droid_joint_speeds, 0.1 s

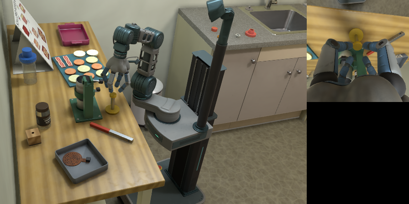R joints 53 -79 -16 90 -8 96 -6, 402 -4 1211, 16 7 -98, 74 65 17, 47, tips 0 -33 157, 33 0 158, 0 33 157, -33 0 157. Torso joints 583. Base. Camera 1007 1230 2173, -45 -66 -60, -86 49 11

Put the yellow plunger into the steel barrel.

[0.04, 0.05, -0.01, 0.24, -0.22, -0.23, 0.13, 0.70, 0.000, 0.000, 0.000, 0.000, 0.000, 0.000, 0.000, 0.000, 0.000, 0.000, 0.000, 0.000, 0.000, 0.000, 0.000, 0.00]
